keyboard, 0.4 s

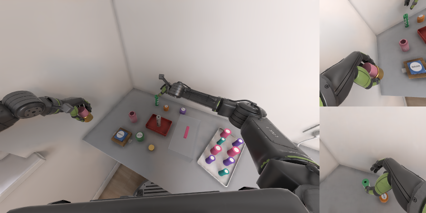R 7 496 553, -58 78 24, 40 1 92, 54, tips 15 12 124, 24 81 126, 7 81 125, -10 40 66, -22 39 59. L -370 430 313, 0 100 1, -11 1 -99, 39, tips 16 -18 125, 21 -72 125, 4 -73 124, -13 -67 121, -27 -69 109. Base. Head -3 50. Camera 639, 0 76 65, 100 0 0

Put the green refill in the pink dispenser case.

R> d1 f11 w1 L> x15
